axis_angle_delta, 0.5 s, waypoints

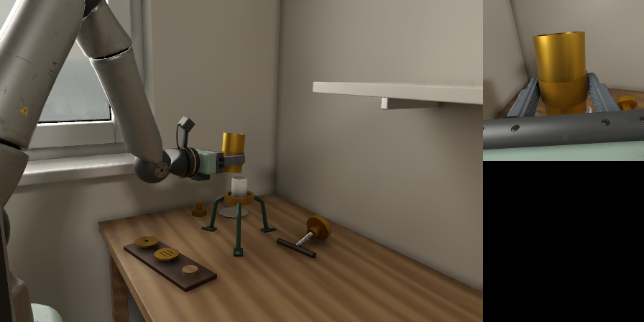R 324 -529 209, 25 -97 -7, -97 -25 4, 59. Base. Camera -499 -80 411, 84 -49 -22, -50 -86 2

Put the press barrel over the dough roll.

position: -1.8 -1.2 -0.2; rotation: -0.84 -0.44 -0.33 9.6; gripper: 4.9
base: 0.0 0.0 0.0
